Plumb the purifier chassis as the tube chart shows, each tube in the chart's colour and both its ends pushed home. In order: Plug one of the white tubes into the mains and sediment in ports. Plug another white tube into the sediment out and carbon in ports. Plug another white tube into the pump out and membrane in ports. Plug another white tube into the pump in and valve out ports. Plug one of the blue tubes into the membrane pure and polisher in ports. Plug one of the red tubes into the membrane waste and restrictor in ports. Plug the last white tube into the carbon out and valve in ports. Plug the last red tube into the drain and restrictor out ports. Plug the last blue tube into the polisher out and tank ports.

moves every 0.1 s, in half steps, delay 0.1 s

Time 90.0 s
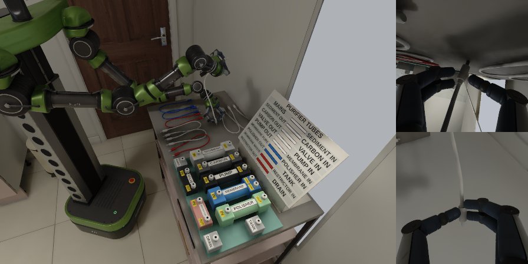C544 R533627500538522590441431542005t500489626i512511631m488512631e426641437 L530720495520555419594511531017t500517630i512482631m488483631e416694525

Lt500494500i500505500m500505500
Lt500494500i500505500m500505500
Lt500494500i500505500m500505500
Lt500500499i500501500m500505500
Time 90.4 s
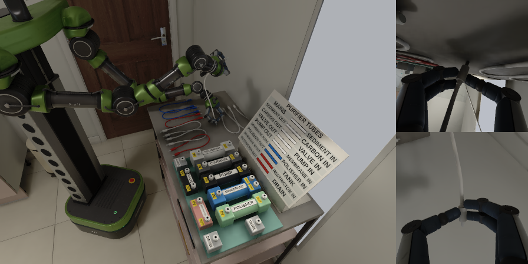C544 R533627501538522590441431542005t500489626i512511631m488512631e426641437 L530720494520555419594511531007t500511630i512487631m488488631e416694525

Li500500499m500505500
Lm500505500
Lt500492496i500506497m500503497
Lt500486492i500510495m500506495
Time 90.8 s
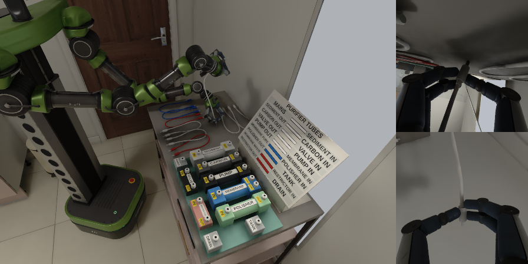C544 R533627501538522590441431542005t500489626i512511631m488512631e426641437 L530720494520555419594511531003t500511629i512487631m488494631e416694525

Lt500484489i500513493m500508493
Lt500490493i500509495m500507496
Lt500496499i500504499m500504499
Lt500499501i500501501m500502500
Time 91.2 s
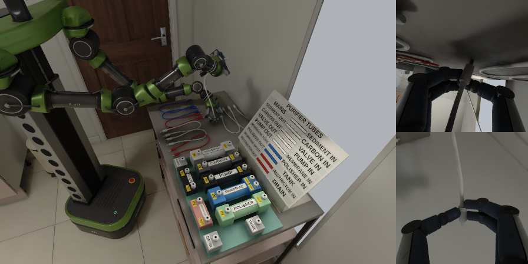C544 R533627501538522590441431542005t500489626i512511631m488512631e426641437 L530720494520555419594511531000t500501624i512495627m488496627e416694525

Lt500499501m500502500
L498496499t500496498i500503499m500504498
L499496502t500494496i500505497m500506497
Lt500492495i500506497m500507496
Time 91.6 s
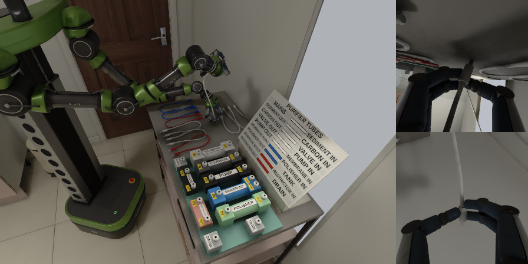C544 R533627501538522590441431542005t500489626i512511631m488512631e426641437 L530720494520555419594511531000t500502626i512494629m488496629e416694525

Lt500491494i500507496m500509495
Lt500490493i500508495m500510494
Lt500492494i500508496m500509495
Lt500501499i500500499m500501499
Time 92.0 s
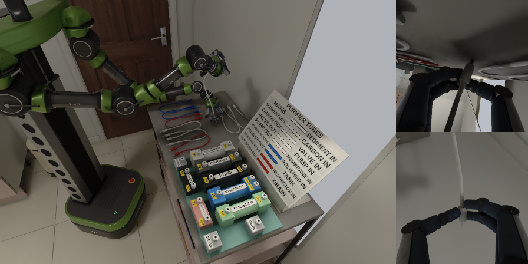C544 R533627501538522590441431542005t500489626i512511631m488512631e426641437 L531720495520555419594511531000t500499625i512496628m488497628e416694525

Lt500515503i500489501m500489501
Lt500521504i500484502m500482502
Lt500519504i500486502
hold
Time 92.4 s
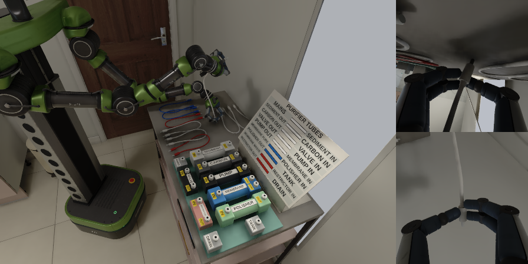C544 R533627501538522590441431542005t500489626i512511631m488512631e426641437 L531720495520555419594511531013t500516628i512485630m488485630e416694525

hold
Lt500501500
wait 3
L496498501
L495496503
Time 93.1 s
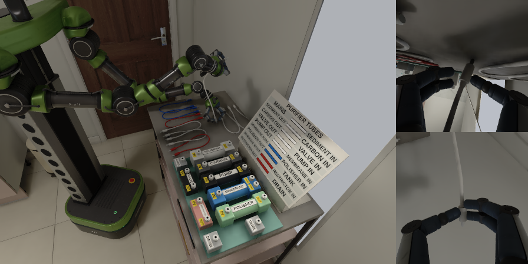C544 R533627501538522590441431542005t500489626i512511631m488512631e426641437 L530720495520555419594511531026t500522629i512479630m488479631e416694526

L494496505
L494496507
L494496507
hold
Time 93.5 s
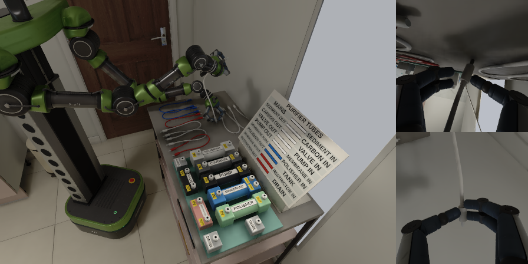C544 R533627501538522590441431542005t500489626i512511631m488512631e426641437 L530719496520555419594511531026t500522629i512479630m488479631e416694526

hold
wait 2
L496498505504500499500
L496496513511498499500
L497496518511498499500
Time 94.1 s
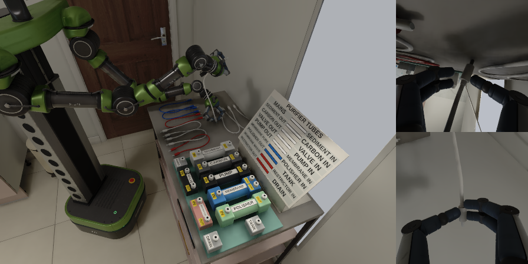C544 R533627500538522590441431542005t500489626i512511631m488512631e426641437 L530719497520556420594511531026t500522629i512479630m488479631e416695526

L497496518511498499500
L497498512506500500500
L498498508
hold
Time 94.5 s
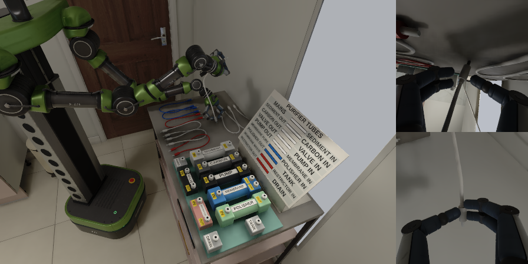C544 R533627501538522590441431542005t500489626i512511631m488512631e426641437 L530719499521560423594509533026t500522629i512479630m488479631e416695526

hold
hold
Lt500496500i500504500m500504500
L498498499t500495500i500505500m500505500
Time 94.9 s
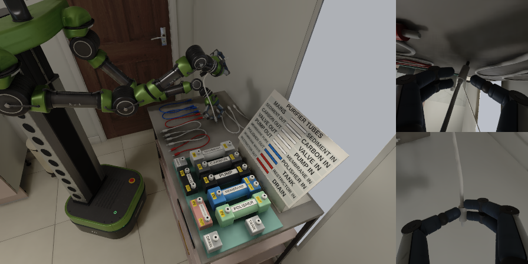C544 R533627501538522590441431542005t500489626i512511631m488512631e426641437 L530719500521560423594509533024t500521629i512480630m488480631e416695527

Lt500495500m500505500
Lt500495500i500505500m500505500
Lt500495500i500505500m500505500
L499498498t500495500i500505500m500505500
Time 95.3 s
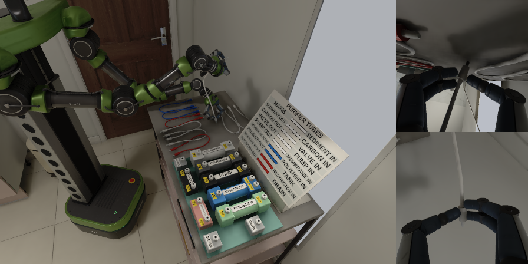C544 R533627501538522590441431542005t500489626i512511631m488512631e426641437 L530719500521560423594509532011t500515629i512486630m488486631e416694527

Lt500495500i500505500m500505500
Lt500501500i500499500m500505500
Lt500501500i500499500m500505500
Lm500505500
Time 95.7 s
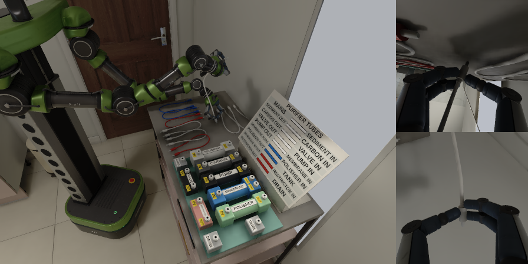C544 R533627501538522590441431542005t500489626i512511631m488512631e426641437 L530719500521560423594509533007t500514630i512487631m488492631e416694527

Lt500496498i500503499m500501499
Lt500490494i500508496m500504496
Lt500488492i500510495m500506495
Lt500490494
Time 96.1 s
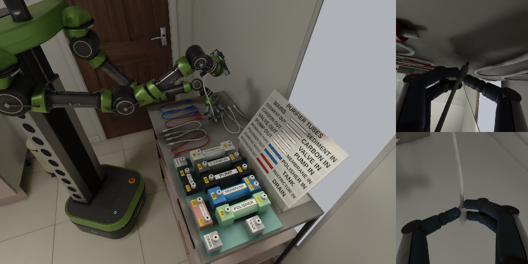C544 R533627501538522590441431542005t500489626i512511631m488512631e426641437 L530719500521560423594509532002t500510628i512488631m488495629e416694527

Li500511495m500504499
Lt500491495i500511495m500502499
Lm500502499
hold
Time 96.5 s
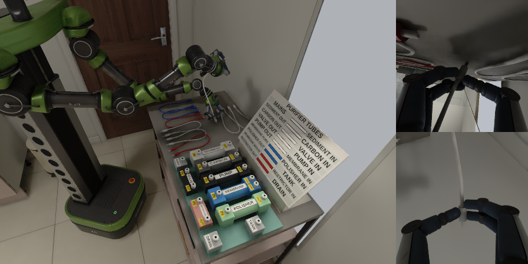C544 R533627501538522590441431542005t500489626i512511631m488512631e426641437 L530719500521560423594509532000t500509627i512487632m488498627e416694527

Rt500511494i500489493 Lt500491495i500512494m500503499
R493504488505502504500t500514491i500486491m500485491 L498486499t500486490i500517490m500507496
R491514474512502510500m500485490 L496472499t500485489
R485532450522504519500t500514491 L497448497t500485489i500518490m500507496
R479548427531506530500m500484490 L497424495502500501500
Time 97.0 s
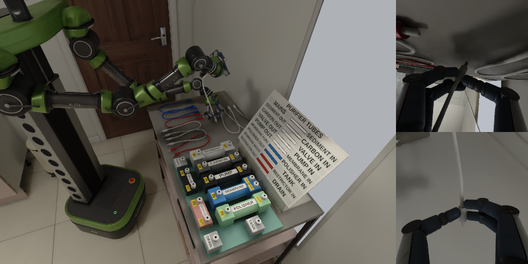C544 R533628499538520590443428540005t500490626i512511631m488512631e426644435 L530717500521560423594509533000t500508627i512486632m488501626e416694527

R471564406541510537500 L495410474503504505500t500485489
R466572394546512542500 L491406445507510510500i500519489
R461578389550512544500t500514491i500485491 L486414417510514517500
R458578386551512546500t500517488i500483489m500482488 L481422399511518520500
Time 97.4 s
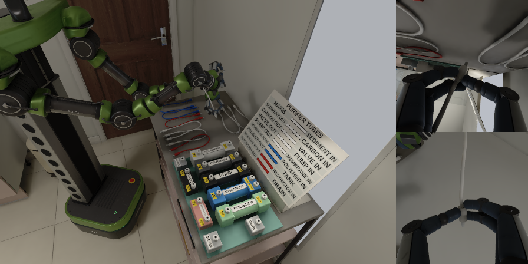C544 R529638485540509591460412526005t500490626i512511631m488512631e422658425 L529705495517563424595511530000t500508627i512486632m488501626e421691524

R454578387551512546500t500515490i500484490m500483489 L478432388513518520500
R450576386551514546500t500516488i500483489m500482488 L474440382513516520500
R447576389550514544500t500518486i500481487m500480486 L470444379513516520500
R444576390550516544500t500519485i500480487m500479486 L468446379511514520500
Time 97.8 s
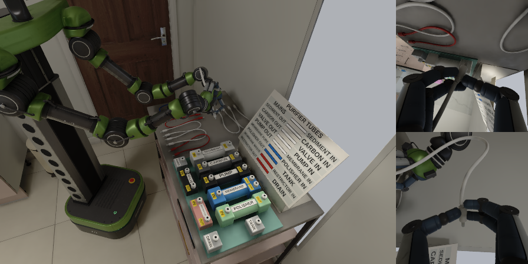C544 R523650467547494588485401502004t500490625i512511631m488512631e413674414 L526695478503568427595520523000t500508627i512486632m488501626e428685517

R440574391550516544500 L466448378511514520500
R437574392552516544500 L462450379511514520500
R432574395551516546500 L460454378510514517500
R431574401551516546500t500518487i500481487 L456456379510512517500
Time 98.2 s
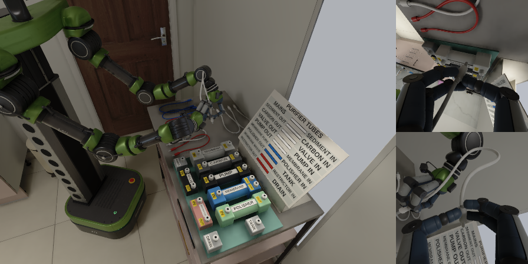C544 R514662450557484580508404475003t500491624i512510631m488512631e401687407 L521687460490572432594529517000t500508627i512486632m488501626e433678507

R425572406553518547500t500515490i500483489m500482488 L454458378510512517500
R422572411555518549500t500513493i500485491m500484490 L452460378510510515500
R418572416555518549500t500512493i500486491 L447468379511508513500
R414572421556516550500t500514491i500484490m500483489 L445476380513506512500
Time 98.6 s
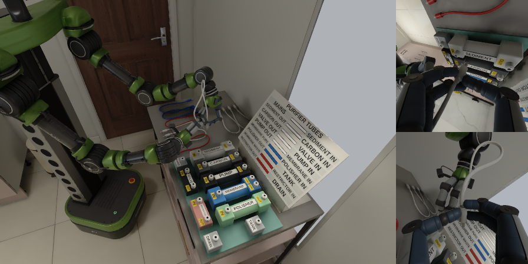C544 R503673435570479568527420447004t500491625i512511631m488512632e385698403 L514681441479574437592537513000t500508627i512486632m488501626e436672496

R411570426558516552500t500513493i500485491m500484490 L448496391514504510500
R407570432558516552500i500486491 L455522410512502510500
R408566438558516552500 L469544441
R412562445555516549500t500515490i500484489m500482488 L483560472
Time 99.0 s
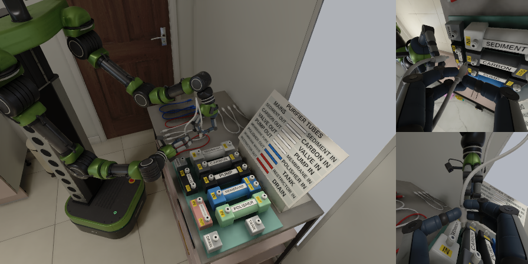C544 R492683424580481557539445426004t500491625i512511631m488513632e372704403 L507680425474577442590541513000t500508627i512486632m488501626e435669488

R420554454550514544500t500513492i500485491m500484490 L494560492502500501500
R432546462541512537500 L498552501
R446536472533508528500 L499540502
R460526480526506520500 L498532501
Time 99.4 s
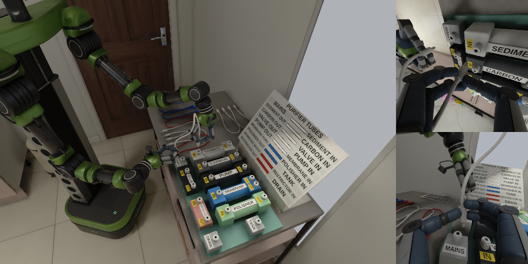C544 R478694415589489544542482411004t500491625i512511631m488513632e355709406 L505690422473578443590542514000t500508627i512486632m488501626e432672486

R474514488515504513500 L498522501
R485508494509502507500 L498512501
L499506502
hold
